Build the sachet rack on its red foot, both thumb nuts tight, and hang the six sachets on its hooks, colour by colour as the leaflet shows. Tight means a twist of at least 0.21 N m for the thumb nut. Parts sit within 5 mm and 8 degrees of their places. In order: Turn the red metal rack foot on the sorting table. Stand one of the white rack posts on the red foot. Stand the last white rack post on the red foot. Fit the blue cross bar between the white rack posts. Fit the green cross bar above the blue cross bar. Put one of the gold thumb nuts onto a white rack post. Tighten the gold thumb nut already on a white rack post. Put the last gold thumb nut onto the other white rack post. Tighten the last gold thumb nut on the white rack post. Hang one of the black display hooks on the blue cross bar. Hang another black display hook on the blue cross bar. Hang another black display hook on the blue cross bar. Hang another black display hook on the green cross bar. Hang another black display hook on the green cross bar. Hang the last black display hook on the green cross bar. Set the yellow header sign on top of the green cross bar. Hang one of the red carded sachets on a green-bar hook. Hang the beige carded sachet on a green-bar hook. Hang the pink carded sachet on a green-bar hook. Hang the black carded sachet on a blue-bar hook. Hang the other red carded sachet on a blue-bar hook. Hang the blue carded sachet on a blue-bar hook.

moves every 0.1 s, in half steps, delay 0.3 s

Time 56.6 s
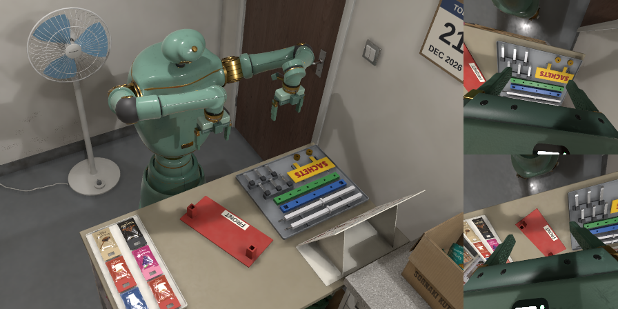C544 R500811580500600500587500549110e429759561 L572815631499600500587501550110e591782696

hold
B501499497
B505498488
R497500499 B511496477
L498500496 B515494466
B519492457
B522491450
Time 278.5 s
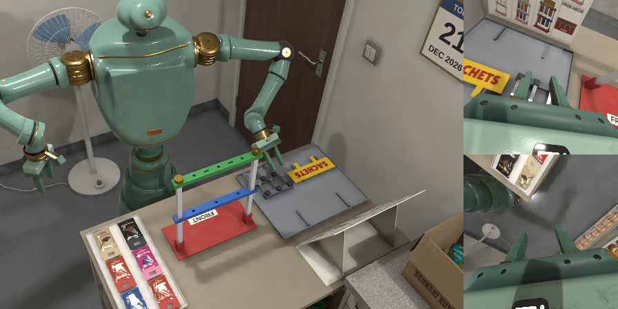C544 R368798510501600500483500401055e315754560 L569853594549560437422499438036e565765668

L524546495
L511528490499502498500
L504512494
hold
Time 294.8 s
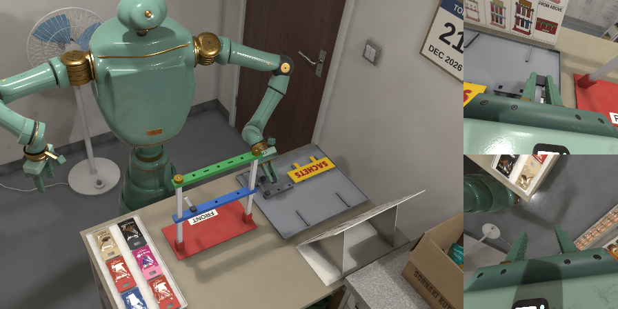C544 R368798510501600500483500401055e315754560 L562858580543552426414500449019e565773656

L407442437e487516424
L408442436500502500500
L410440435503502501500
L412438434
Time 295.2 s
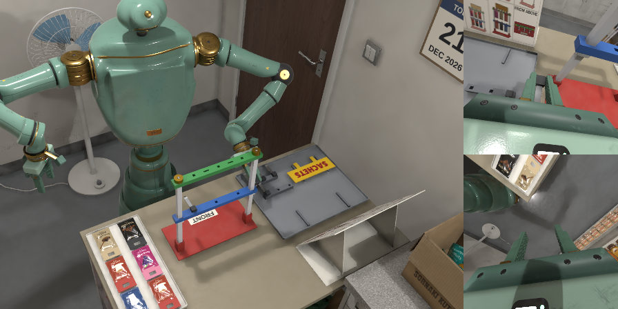C544 R368798510501600500483500401055e315754560 L542847567543553427414500449019e564776644

L414436433e460510408
L416434432501500502500e454502407
L422436431501502502500
L432442433
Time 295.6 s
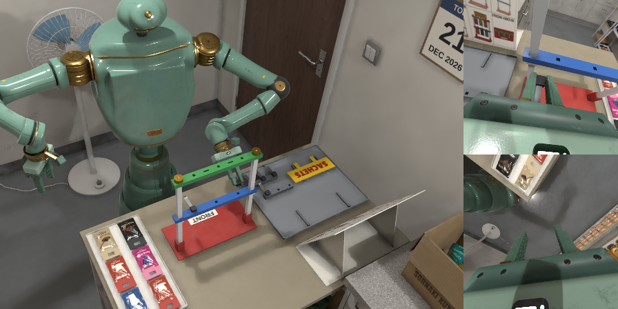C544 R368798510501600500483500401055e315754560 L523835553542555427413500450019e559780626

L457468439
L482494444
L501514457501500502500
L512520470
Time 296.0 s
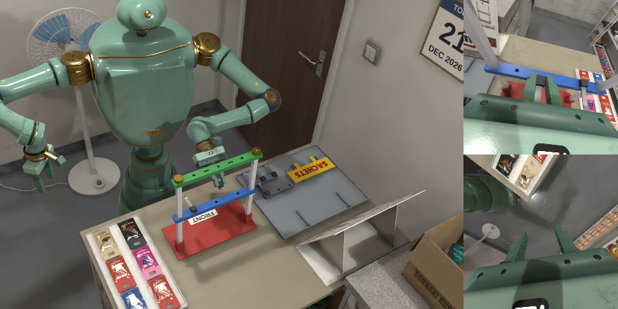C544 R368799510501600500483500401055e315754560 L507822538541555427413500451019e549780608

L510514484
L505506496
hold
hold
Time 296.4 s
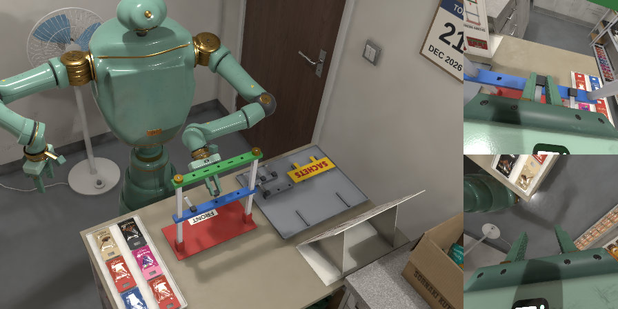C544 R368799510501600500483500401055e315754560 L506823528541556428413500450019e544779603

hold
hold
hold
L501500502
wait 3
L499500503
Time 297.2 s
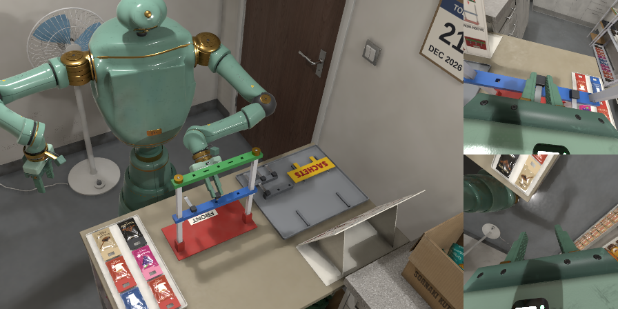C544 R368799510501600500483500401055e315754560 L506824527541556428413500451019e545779603

L499504503497500499500
L500508504496502497500
L500510504496502497500
L499510503
L498510501
L500510500
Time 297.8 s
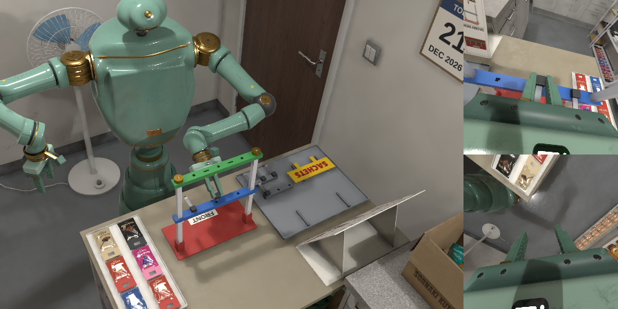C544 R368799510501600500483500401055e315754560 L506825528541555427413500451019e545780603

L501510502
L499510503
L499512503
L500512504
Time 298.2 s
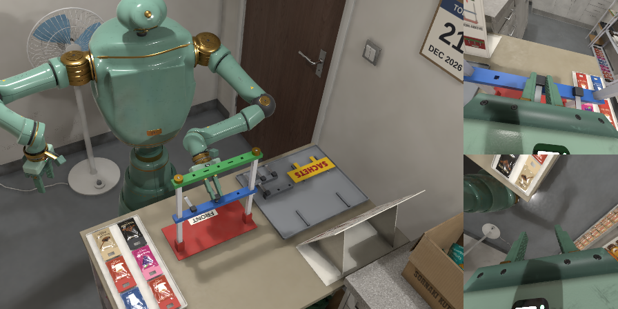C544 R368799510501600500483500401055e315754560 L506828528541554426413500451019e544781603

L500512504
L500512504
L500512504
L500508504
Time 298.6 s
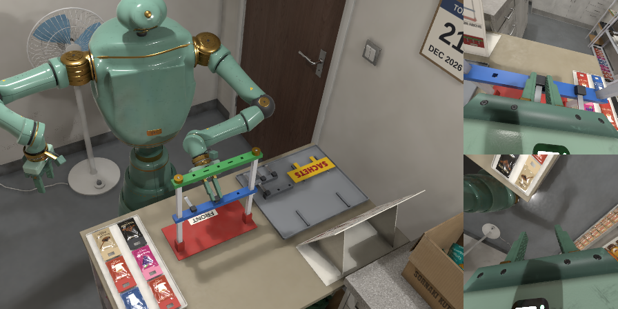C544 R368799510501600500483500401055e315754560 L506830528541554426413500452019e544783604

hold
L501500502
hold
L501500502500500500500
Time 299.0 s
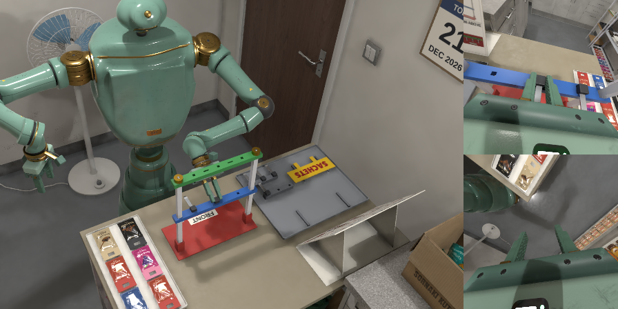C544 R367798510501600500483500401055e315754560 L506831528541553426413500452019e543784604

hold
hold
hold
L500500504500498500515
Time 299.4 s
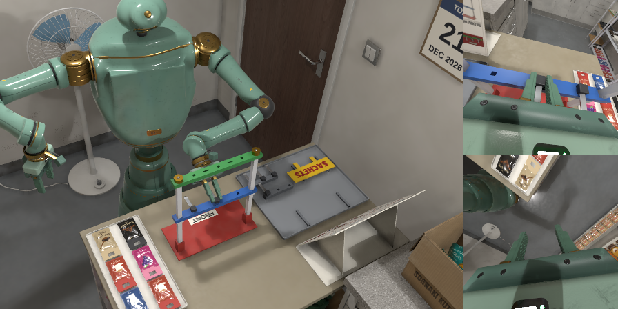C544 R368799510501600500483500401055e315754560 L506831528541553426412500452019e543783604

L500500504500498500513
hold
hold
L498494505
L492488515
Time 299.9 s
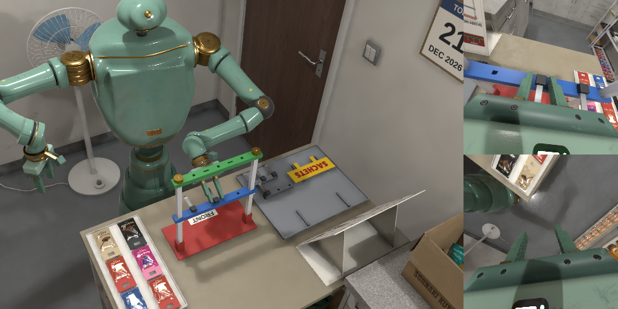C544 R368799510501600500483500401055e315754560 L506832529542553426413500451032e543784604

L486482527
L483476533
L483472542500500500504
L486468554
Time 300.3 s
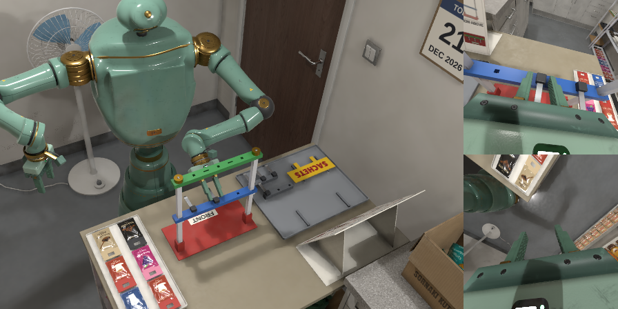C544 R368799510501600500483500401055e315754560 L505830531541553426413500451032e544784604

L511478559
L555500558
L587524555e563470578
L599540556499498498500e561468588
